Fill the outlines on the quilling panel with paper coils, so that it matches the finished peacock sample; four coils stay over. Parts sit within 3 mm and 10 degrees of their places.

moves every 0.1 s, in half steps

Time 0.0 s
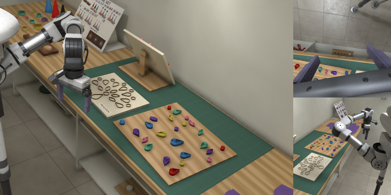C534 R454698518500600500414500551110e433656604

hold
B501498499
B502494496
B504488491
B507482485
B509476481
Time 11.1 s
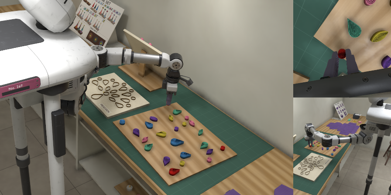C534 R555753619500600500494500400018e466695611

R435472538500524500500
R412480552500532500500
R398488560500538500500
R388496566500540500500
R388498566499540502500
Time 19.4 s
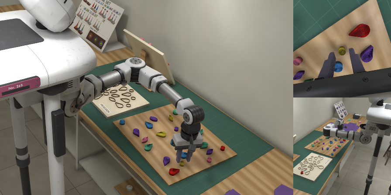C534 R565756518500600500403500475033e509694589

R500518500
R500514500
R500510500499500502482
R500506500
R500504500
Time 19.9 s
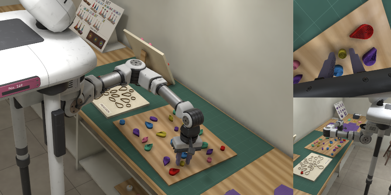C534 R565760518499600500403499476027e509696588

hold
hold
hold
R500500500501500498496
hold
hold
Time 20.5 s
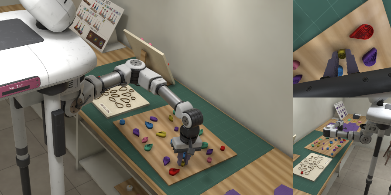C534 R565760518500600500403500476018e509696589

hold
R500490500
R499478502
R495466511
R487462523
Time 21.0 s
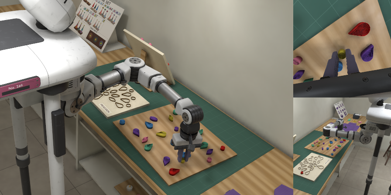C534 R564755520500600500403500476018e508694589

R477464545499502502500
R464470567
R451480590500502500500e418500560
R445488607500502500500e398502566
R440496614500504500500e386502563
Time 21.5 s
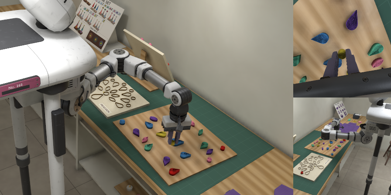C534 R553749540500600500403500478018e491692602

R440500616e385500552
R438500613501502502500e386500542
R440500614501502502500e384500535
R438500613e387506526
R440498616500504500500
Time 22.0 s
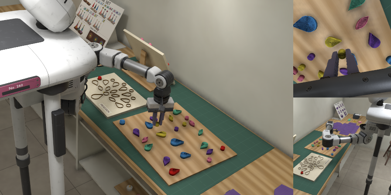C534 R537749569500600499402500480018e461692612

R438504613
R440502616502504501500
R440500616
R440498616502502501500
R440500614500502500500
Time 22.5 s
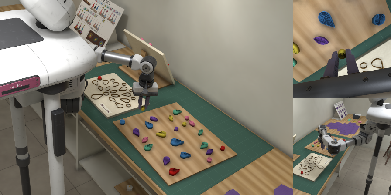C534 R522749599500600500401500483018e434693613

R440500614499504502500
R440500614e439508487
R440500614502502501500
R438500613502502501500
R438500613502504501500
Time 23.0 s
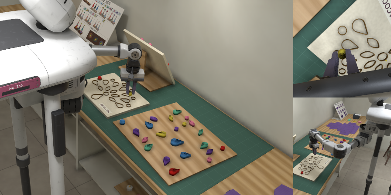C534 R506749628500600499401500486018e419694609

R440500614
R440500614500502500500
R440500614500502500500
R441500612502504501500
R448502602
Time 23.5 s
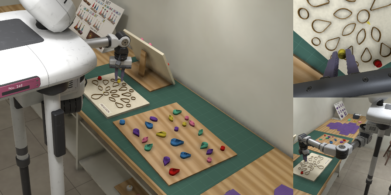C534 R490749657500600499401500489018e415693608

R454506587502502501500
R467510565
R476512547500502500500
R488514528
R494516515
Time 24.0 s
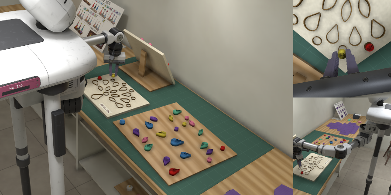C534 R483752670500600499401500490018e417694609

R498514506502500501500
R499512502
hold
hold
hold
R500504500
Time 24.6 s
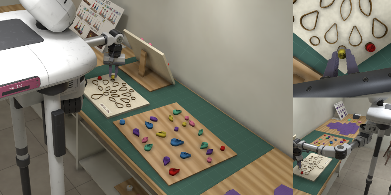C534 R483754670500600500401500490018e417695609

R500510500
R500516500
R500516500
R500516500
R500512500
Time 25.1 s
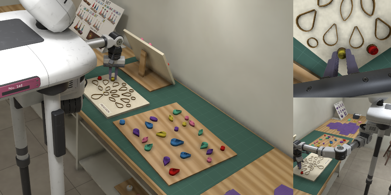C534 R483758670500600500401500490018e417697609

R500508500
hold
hold
R500500500500500500510
R500500500500500500507
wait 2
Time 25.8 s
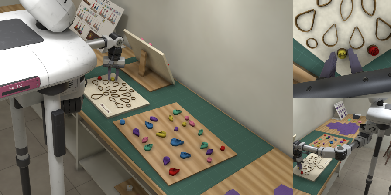C534 R483758671500600500401500490028e417697609

R500498500
R500490500
R504482495500500500508
R513472483
R524468467
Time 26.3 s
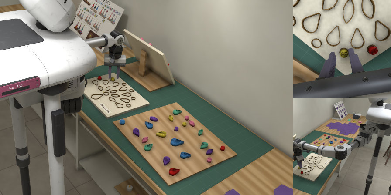C534 R485754668500600500401500490033e417695609

R540470447500502500500e496496499
R556476429e504498501
R569484410500502500500
R579490400500502500500
R580494394498504499500
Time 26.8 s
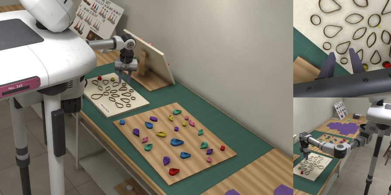C534 R501749647500600501400500492033e419694609

R582498395
R583500393
R583500393500502500500
R580500394
R580500394500502500500
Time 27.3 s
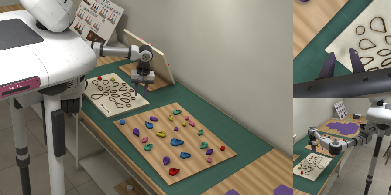C534 R522749620500600500400500493033e431692612

R582500395498502499500e576508509
R583500393498504499500
R583500393
R580500394
R580500394501502498500
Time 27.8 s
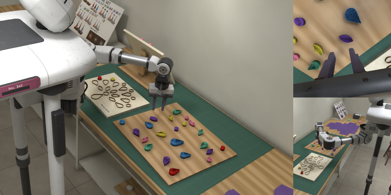C534 R543749593499600500400499495033e453693613

R580500394
R582500395498504499500
R582500395
R582500395e611504461
R581500392501502498500e609508454
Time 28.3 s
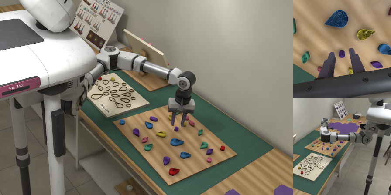C534 R564749566499600500400499497033e480692607

R581500392501504498500e605504445
R580500394
R580504394500502500500
R582502396
R573510404500502500500
